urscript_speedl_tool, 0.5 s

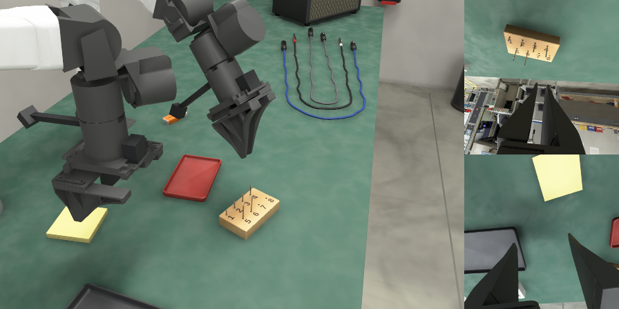R -204 408 476, 1 100 -4, 26 3 96, 75. L 22 410 607, 48 79 -39, 62 1 78, 13. Camera 523, 0 57 82, 100 -1 0

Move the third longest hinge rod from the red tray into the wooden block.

speedl(in_tool([0.000, 0.000, 0.000, 0.00, 0.00, 0.00]), a=5) # right
rq_move(0) # right
speedl(in_tool([0.026, -0.005, -0.106, -0.01, 0.50, -0.02]), a=5) # left
rq_move(211) # left
